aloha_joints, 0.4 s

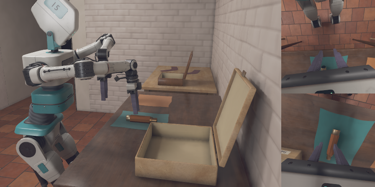R joints 101 22 -100 80 -85 82 -118, 554 -105 922, 12 -1 -99, 9 100 0, 45. L joints 116 11 -101 104 -67 79 -93, 356 -12 967, 0 0 -100, 3 100 0, 45. Torso joints 321. Base. Camera 666 -1469 1416, -6 96 -28, 100 7 0
[2.021, 0.193, -1.762, 1.822, -1.161, 1.381, -1.630, 0.35, 1.761, 0.393, -1.751, 1.399, -1.489, 1.437, -2.060, 0.35, 0.321, 0.000, 0.000, 0.000]

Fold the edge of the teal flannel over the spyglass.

[2.004, -0.066, -1.761, 1.789, -1.177, 1.284, -1.443, 0.20, 1.790, 0.460, -1.754, 1.522, -1.528, 1.415, -2.034, 0.23, 0.321, 0.000, 0.000, 0.000]
